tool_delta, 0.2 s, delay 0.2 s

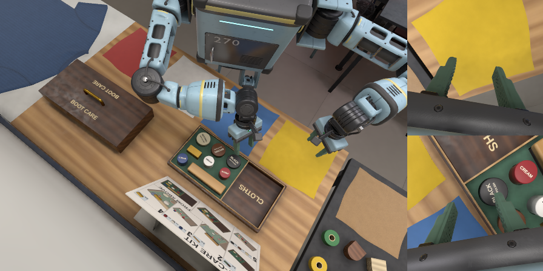R 199 856 350, 13 93 -34, -84 -7 -53, 55. L 446 815 343, -2 100 -2, -30 1 95, 54. Base. Camera 969, 5 91 42, 100 -6 0

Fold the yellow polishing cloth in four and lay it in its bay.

R498478493508489471497 L501507507499498518497 B500500500
